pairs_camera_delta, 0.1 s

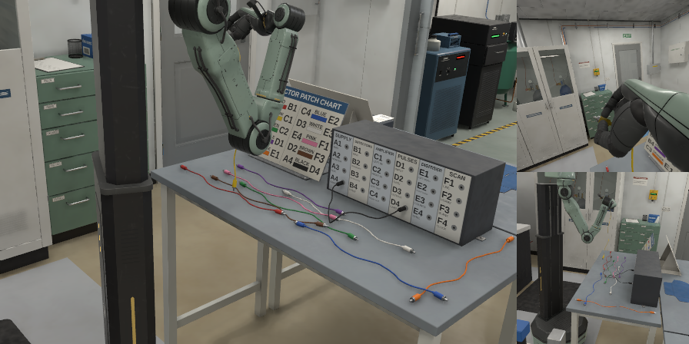R -112 -415 1826, -80 46 39, -3 -67 74, 0, tips 22 43 129, 24 69 131, 8 54 76, -13 52 67. Base. Camera 831, 4 -93 -37

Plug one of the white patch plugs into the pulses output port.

position x=+0 y=+0 z=+0 grip=+1 thumb thumb_x=+1 thumb_y=+7 thumb_z=-3 index index_x=+1 index_y=-6 index_z=-3 middle middle_x=+0 middle_y=+0 middle_z=+0 ring ring_x=+0 ring_y=+0 ring_z=+0 | base forward=+0 left=+0 turn_left=+0.0
